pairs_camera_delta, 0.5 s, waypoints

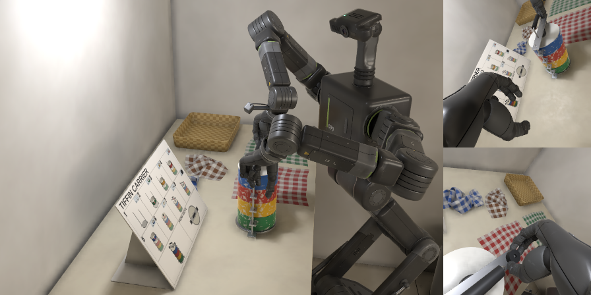R 135 -15 1591, 0 90 44, -32 -42 85, 18, tips 15 30 124, 24 63 125, 6 62 126, -10 43 56, -22 42 51. L 103 103 1221, 0 90 44, 48 39 -79, 45, tips 15 -17 124, 24 -76 126, 6 -77 125, -10 -40 66, -22 -39 60. Base. Camera 954, 0 -90 -44

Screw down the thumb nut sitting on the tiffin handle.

R: position x=-1 y=+0 z=-1 rotation rx=+0.0 ry=+0.0 rz=+0.0 grip=+14 thumb thumb_x=+0 thumb_y=-7 thumb_z=+0 index index_x=+0 index_y=+7 index_z=+0 middle middle_x=+0 middle_y=+9 middle_z=+0 ring ring_x=+0 ring_y=-1 ring_z=+4 little little_x=+0 little_y=-2 little_z=+2 | L: position x=+0 y=+0 z=+0 rotation rx=-0.1 ry=-0.5 rz=-0.2 grip=+1 thumb thumb_x=+0 thumb_y=+1 thumb_z=-1 index index_x=+0 index_y=+0 index_z=+0 middle middle_x=+1 middle_y=+0 middle_z=+0 ring ring_x=+0 ring_y=+0 ring_z=+0 little little_x=+0 little_y=+0 little_z=+0 | base forward=+0 left=+0 turn_left=+0.0
